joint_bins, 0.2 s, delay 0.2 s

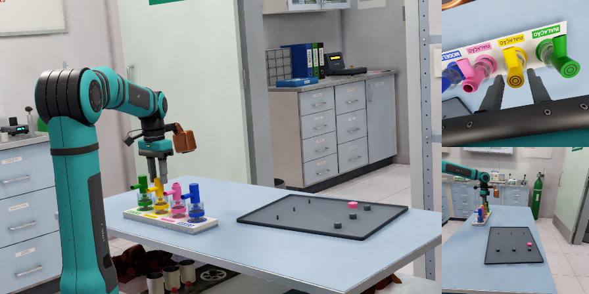R joints -29 -4 107 0 76 35, 541 271 127, 0 0 -100, 9 100 0, 39. Camera -708 -1081 530, 74 65 -17, 65 -76 -8

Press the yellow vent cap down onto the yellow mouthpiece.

128 128 125 128 131 128 91
